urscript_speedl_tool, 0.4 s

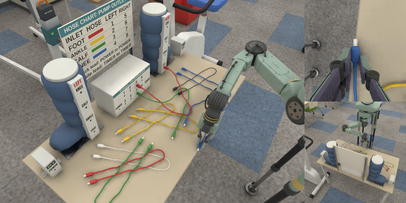R 247 889 518, -12 97 -22, -87 0 50, 13. Base. Camera 913, 1 76 65, 100 -2 0

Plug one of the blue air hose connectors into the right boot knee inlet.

speedl(in_tool([0.020, 0.001, -0.084, 0.00, 0.00, 0.00]), a=5)
rq_move(242)
set_base([0.000, 0.000, 0.000])
